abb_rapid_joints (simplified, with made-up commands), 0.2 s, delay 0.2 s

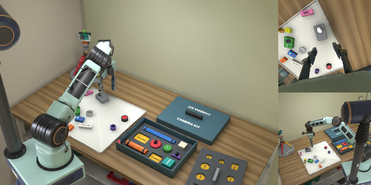R joints -18 65 38 60 -37 66 -36, 553 380 104, 0 0 -100, 100 0 0, 67. Torso joints 397. Base. Camera -359 -1008 1307, 51 62 -59, 77 -64 -1
MoveAbsJ [-18.3,64.5,37.8,60.4,-37.3,66.1,-36.0], v10, fine, tool0;
g_MoveTo 67.2;
Set_torso [396.7];
Set_base [0.0,0.0,0.0];

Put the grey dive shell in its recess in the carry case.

MoveAbsJ [-25.8,71.3,36.5,48.5,-36.8,68.7,-34.5], v300, fine, tool0;
Set_base [-0.2,-0.1,0.0];
